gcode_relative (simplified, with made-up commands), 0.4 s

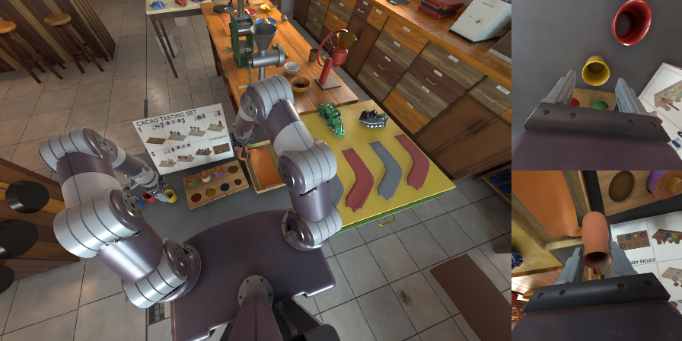R 532 -110 160, 33 0 -94, 1 100 0, 49. L 429 303 87, 1 0 -100, 100 8 1, 73. Base. Camera 7 -19 845, 47 -15 -87, -30 -96 0

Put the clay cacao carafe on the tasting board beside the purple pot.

T1 G91 G1 X-23.1 Y42.9 Z-4.0 A0.0 B0.0 C0.0 S44.8
